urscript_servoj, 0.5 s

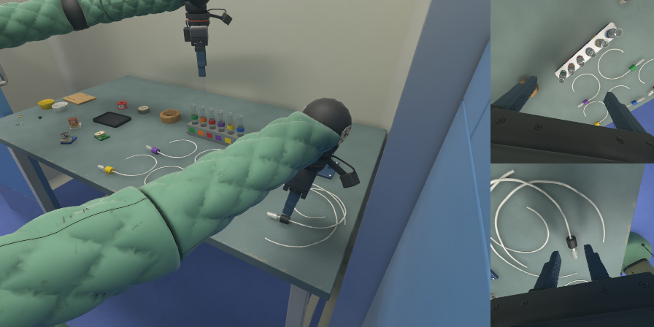R joints 82 10 -82 51 -89 94 -108, 983 23 68, -17 11 -98, -52 -85 0, 39. L joints 97 64 -87 96 94 -98 33, 788 479 246, 0 0 -100, 0 -100 0, 110. Torso joints 603. Camera 840 -435 495, 7 82 -56, 100 -9 -1
servoj([1.4352, 0.1744, -1.4282, 0.8942, -1.5578, 1.6321, -1.8805]) # right
rq_move(164) # right
servoj([1.6874, 1.1132, -1.5173, 1.6806, 1.6330, -1.7157, 0.5730]) # left
rq_move(0) # left
set_torso([0.603])

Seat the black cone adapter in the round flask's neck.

servoj([1.3911, 0.1741, -1.4400, 0.9017, -1.5711, 1.5864, -1.8621]) # right
